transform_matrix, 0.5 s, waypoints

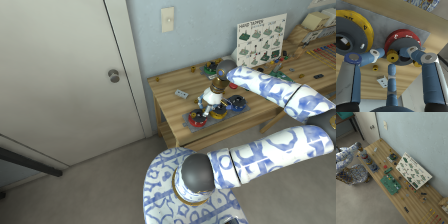R 333 -217 83, 3 9 -100, 19 98 10, 35, tips 0 -25 146, 22 13 146, -22 12 146. Base. Head -22 55. Camera 7 124 675, 53 -21 -82, -37 -93 0
matrix: -0.981 0.192 0.032 0.333 0.194 0.977 0.093 -0.217 -0.013 0.097 -0.995 0.083; gripper: 0.035; thumb: 0.000 -0.025 0.146; index: 0.022 0.013 0.146; middle: -0.022 0.012 0.146
base: 0.000 0.000 0.000
head: -0.382 0.959

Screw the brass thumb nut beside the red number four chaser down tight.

matrix: -0.952 -0.305 -0.022 0.335 -0.306 0.948 0.091 -0.216 -0.007 0.093 -0.996 0.077; index: 0.022 0.012 0.146
